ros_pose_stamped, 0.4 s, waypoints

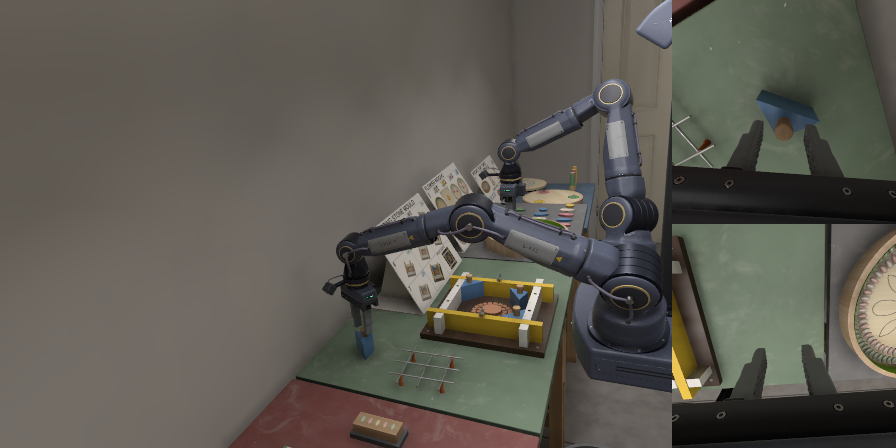R 392 -329 1017, 0 0 -100, 0 -100 0, 36. L 670 267 902, 0 0 -100, 86 -52 0, 42. Base. Camera 100 1275 1564, 49 -82 -30, -87 -48 -13
right_pose: {position: {x: 0.3917, y: -0.3289, z: 1.0174}, orientation: {x: -1.000, y: 0.002, z: 0.000, w: 0.001}}
right_gripper: {position: 0.0360}
left_pose: {position: {x: 0.6698, y: 0.2672, z: 0.9017}, orientation: {x: 0.871, y: 0.491, z: -0.002, w: 0.000}}
left_gripper: {position: 0.0420}
base: {forward: 0.0000, left: 0.0000, turn_left: 0.000}

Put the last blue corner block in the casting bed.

right_pose: {position: {x: 0.3915, y: -0.3288, z: 1.0175}, orientation: {x: -1.000, y: 0.002, z: 0.000, w: 0.001}}
left_pose: {position: {x: 0.6694, y: 0.2668, z: 0.8845}, orientation: {x: 0.871, y: 0.491, z: -0.001, w: 0.001}}
left_gripper: {position: 0.0020}
base: {forward: 0.0000, left: 0.0001, turn_left: 0.000}
